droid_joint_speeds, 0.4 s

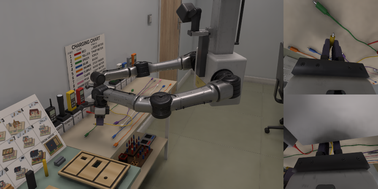R joints 78 14 -70 46 70 -94 63, 698 -155 39, -1 0 -100, -54 -84 1, 15. L joints 82 14 -79 52 75 -88 34, 700 123 60, 9 0 -100, -5 -100 0, 11. Torso joints 192. Base. Camera 667 1362 768, -14 -90 -41, -99 16 0

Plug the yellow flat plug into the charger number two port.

[-0.01, 0.01, 0.00, 0.03, 0.00, 0.00, 0.01, 0.68, 0.00, 0.01, 0.00, 0.01, 0.00, 0.00, 0.00, 1.00, 0.000, 0.000, 0.000, 0.000]
